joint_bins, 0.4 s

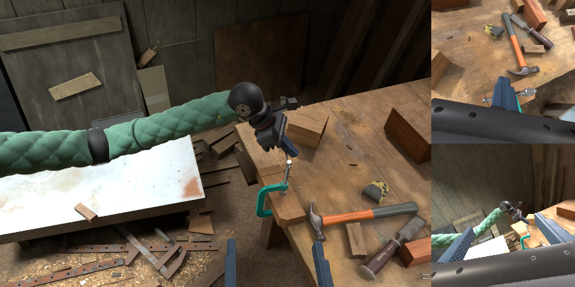R joints 40 42 -12 123 -79 55 -17, 690 -175 1176, 33 94 -7, 94 -33 -4, 110. L joints 44 27 -25 95 -133 80 -4, 949 200 875, 55 -38 -75, -56 -83 0, 0. Torso joints 572. Camera 531 -392 1688, 21 63 -75, 95 -32 0

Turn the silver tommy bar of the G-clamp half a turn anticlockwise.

128 128 128 128 128 128 128 255 121 138 133 139 162 134 93 1 127
